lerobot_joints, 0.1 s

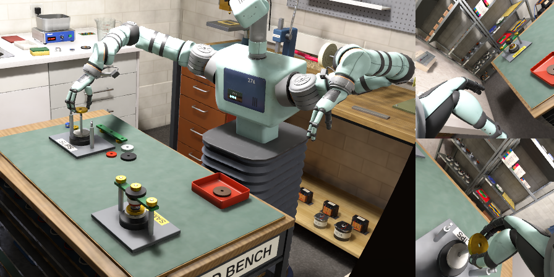R joints 91 86 -78 103 93 -71 72, 565 -346 151, 1 0 -100, 99 -13 1, 40, tips 13 12 105, 20 65 105, 5 65 105. L joints 71 126 -49 111 134 -74 33, 397 460 281, 0 0 -100, -100 0 0, 81, tips 13 10 103, 18 -89 104, 3 -90 105. Torso joints 240. Camera 1547 996 767, -72 -57 -40, -64 76 7
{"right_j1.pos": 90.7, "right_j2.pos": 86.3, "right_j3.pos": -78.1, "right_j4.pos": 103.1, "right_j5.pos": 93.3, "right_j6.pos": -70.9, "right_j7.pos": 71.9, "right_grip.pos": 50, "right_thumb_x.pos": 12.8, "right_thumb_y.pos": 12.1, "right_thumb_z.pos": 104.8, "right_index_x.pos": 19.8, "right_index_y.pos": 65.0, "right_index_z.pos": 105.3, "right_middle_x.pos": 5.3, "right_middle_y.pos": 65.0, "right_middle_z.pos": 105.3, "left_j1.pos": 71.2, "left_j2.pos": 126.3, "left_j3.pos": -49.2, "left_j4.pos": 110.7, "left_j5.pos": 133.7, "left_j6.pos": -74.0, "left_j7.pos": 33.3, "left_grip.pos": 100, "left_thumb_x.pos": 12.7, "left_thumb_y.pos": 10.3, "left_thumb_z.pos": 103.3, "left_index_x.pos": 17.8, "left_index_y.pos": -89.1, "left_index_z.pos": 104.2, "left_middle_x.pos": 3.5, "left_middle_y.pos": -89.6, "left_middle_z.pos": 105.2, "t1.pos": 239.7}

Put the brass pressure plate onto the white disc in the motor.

{"right_j1.pos": 90.4, "right_j2.pos": 86.4, "right_j3.pos": -78.2, "right_j4.pos": 103.3, "right_j5.pos": 93.0, "right_j6.pos": -70.5, "right_j7.pos": 71.9, "right_grip.pos": 32, "right_thumb_x.pos": 13.7, "right_thumb_y.pos": 23.4, "right_thumb_z.pos": 103.3, "right_index_x.pos": 19.2, "right_index_y.pos": 59.7, "right_index_z.pos": 105.1, "right_middle_x.pos": 5.3, "right_middle_y.pos": 60.1, "right_middle_z.pos": 104.1, "left_j1.pos": 71.3, "left_j2.pos": 126.3, "left_j3.pos": -49.2, "left_j4.pos": 110.7, "left_j5.pos": 133.7, "left_j6.pos": -74.0, "left_j7.pos": 33.3, "left_grip.pos": 100, "left_thumb_x.pos": 12.7, "left_thumb_y.pos": 10.3, "left_thumb_z.pos": 103.3, "left_index_x.pos": 17.8, "left_index_y.pos": -89.1, "left_index_z.pos": 104.2, "left_middle_x.pos": 3.5, "left_middle_y.pos": -89.6, "left_middle_z.pos": 105.2, "t1.pos": 239.7}
